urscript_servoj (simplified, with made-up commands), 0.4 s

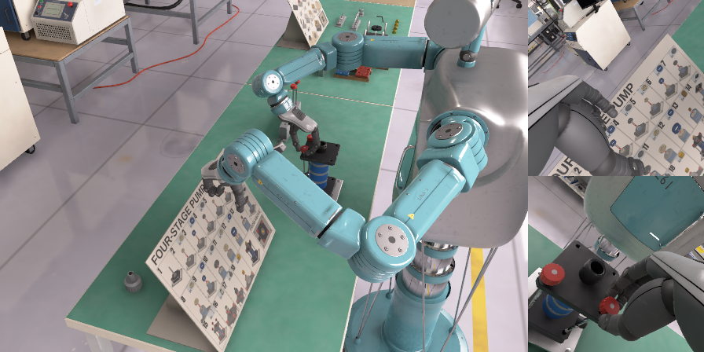R joints 93 3 -96 59 126 -101 -116, 424 -17 994, -4 0 -100, -99 12 4, 17, tips 15 33 124, 23 66 125, 6 63 124. L joints 64 70 -37 96 88 -76 2, 506 386 1108, -5 -13 -99, -94 34 0, 44, tips 15 -6 124, 15 -87 125, 6 -44 74. Torso joints 338. Base. Camera 191 1106 1783, 24 -75 -62, -95 -30 0
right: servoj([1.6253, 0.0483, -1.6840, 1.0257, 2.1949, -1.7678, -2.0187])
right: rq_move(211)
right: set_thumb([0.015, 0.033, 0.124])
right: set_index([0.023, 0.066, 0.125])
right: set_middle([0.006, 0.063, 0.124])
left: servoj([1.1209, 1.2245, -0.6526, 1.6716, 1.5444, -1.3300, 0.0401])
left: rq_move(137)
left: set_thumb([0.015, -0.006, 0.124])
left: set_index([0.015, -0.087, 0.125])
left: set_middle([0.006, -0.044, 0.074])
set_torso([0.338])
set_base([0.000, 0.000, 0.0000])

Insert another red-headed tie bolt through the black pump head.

right: servoj([1.6126, 0.0484, -1.6876, 1.0260, 2.1839, -1.7570, -2.0226])
right: rq_move(255)
right: set_thumb([0.016, 0.046, 0.120])
right: set_index([0.023, 0.059, 0.123])
right: set_middle([0.006, 0.057, 0.123])
left: servoj([1.1207, 1.2258, -0.6520, 1.6732, 1.5452, -1.3299, 0.0408])
left: rq_move(138)
left: set_middle([0.006, -0.043, 0.074])
set_base([0.000, 0.000, 0.0002])
